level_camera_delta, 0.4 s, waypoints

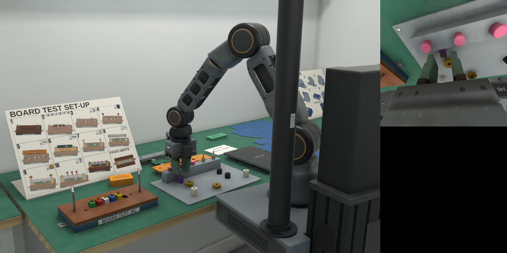R -34 465 1233, 0 100 0, 82 0 57, 29. Base. Camera 1322, 0 25 97, 100 1 0

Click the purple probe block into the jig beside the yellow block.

R500526500499500499500 B500500500
